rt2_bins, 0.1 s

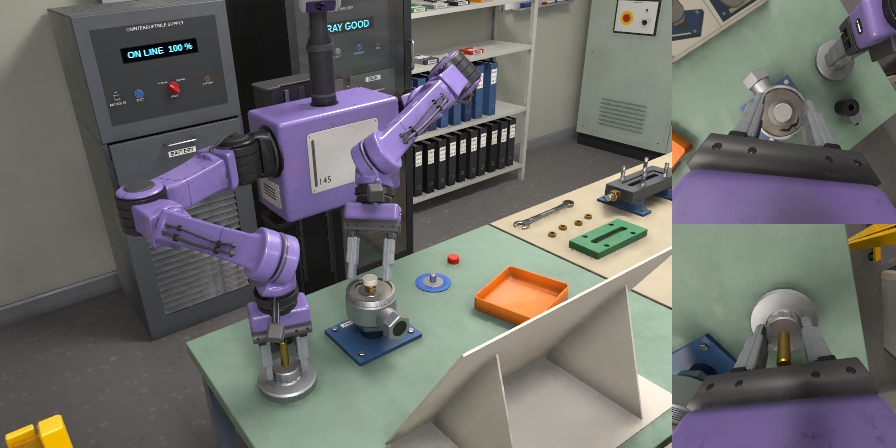R 534 -392 37, 0 0 -100, -30 -95 0, 47. L 519 -206 138, 37 -38 -85, -71 -70 0, 52. Camera 1247 -690 666, -78 45 -44, 53 85 -7

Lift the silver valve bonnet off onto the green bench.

0 128 128 128 128 128 128 154 128 128 128 128 128 128 115
